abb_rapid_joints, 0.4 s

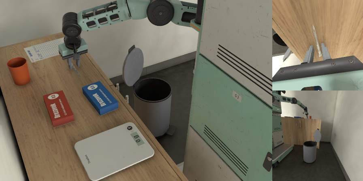R joints -62 70 7 34 -21 69 68, 583 524 825, 24 2 -97, -5 100 1, 25. Torso joints 574. Camera -548 799 1589, 69 -35 -63, -47 -88 -2
MoveAbsJ [-62.2,70.1,7.5,34.4,-20.6,69.4,68.0], vmax, fine, tool0;
g_MoveTo 25.3;
Set_torso [574.2];

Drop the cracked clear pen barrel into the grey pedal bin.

MoveAbsJ [-62.2,70.7,7.3,35.0,-20.6,68.2,68.3], vmax, fine, tool0;
